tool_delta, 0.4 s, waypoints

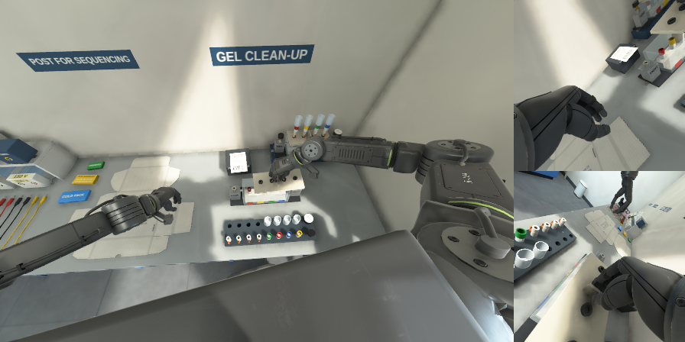R 85 584 355, -1 100 7, -100 -1 -7, 1, tips 13 32 104, 20 45 106, 4 46 105, -9 35 47, -18 35 43. L -277 551 229, 0 100 0, -6 0 -100, 12, tips 12 -27 105, 20 -52 105, 6 -51 105, -8 -34 55, -18 -33 50. Base. Head -14 56. Camera 1531, 0 83 56, 100 0 0

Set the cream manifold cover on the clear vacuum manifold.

R498545507499498500499t501513496i498493498m500494497r500500500l500500500 L500500500500500500501t500500500i500499500m500499500r500500499l500500500
